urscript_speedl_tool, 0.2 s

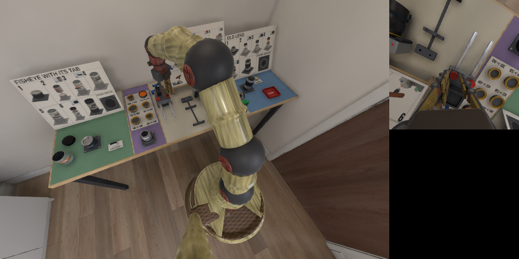R -174 599 596, 0 100 0, -61 0 -79, 29. Base. Camera 713, 0 87 49, 100 0 0

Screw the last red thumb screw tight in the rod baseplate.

speedl(in_tool([-0.001, -0.002, -0.039, 0.01, -0.01, -1.07]), a=5)
rq_move(199)
set_base([0.000, 0.000, 0.00])
